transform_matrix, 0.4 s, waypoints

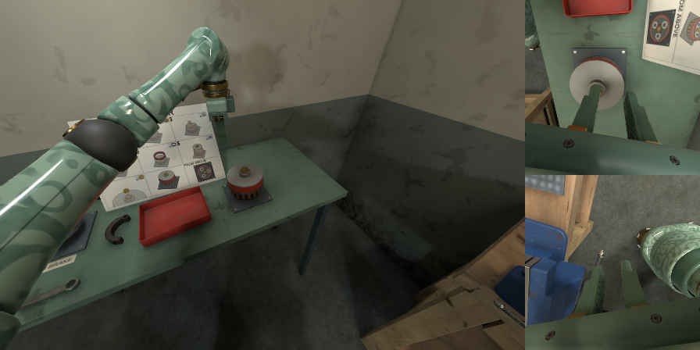R 205 -483 155, 0 -1 -100, -91 41 0, 21. L 628 216 232, 0 0 -100, 93 37 0, 30. Base. Camera 174 15 483, 76 13 -64, 17 -99 0
right matrix: -0.411 -0.911 -0.005 0.205 -0.911 0.411 -0.010 -0.483 0.012 0.000 -1.000 0.155; gripper: 0.021
left matrix: -0.372 0.928 0.002 0.628 0.928 0.372 0.003 0.216 0.002 0.003 -1.000 0.232; gripper: 0.030
base: 0.000 0.000 0.000

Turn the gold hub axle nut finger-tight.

left matrix: -0.416 0.909 0.003 0.628 0.909 0.416 0.004 0.226 0.003 0.004 -1.000 0.236
